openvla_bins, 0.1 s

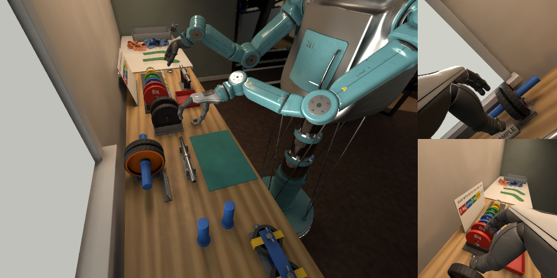R -195 -376 944, -55 73 40, -29 -62 73, 62, tips 15 8 124, 21 85 126, 4 85 125. L -70 -84 766, -45 76 46, 84 19 50, 65, tips 15 -7 125, 21 -87 126, 4 -87 126. Base. Camera 1479, 0 -76 -65

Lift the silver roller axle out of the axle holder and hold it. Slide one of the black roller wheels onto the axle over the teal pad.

128 136 134 128 128 128 165 128 128 128 128 128 128 128 128 128 129 136 135 128 128 128 175 128 128 128 128 128 128 128 128 128 128 128 128
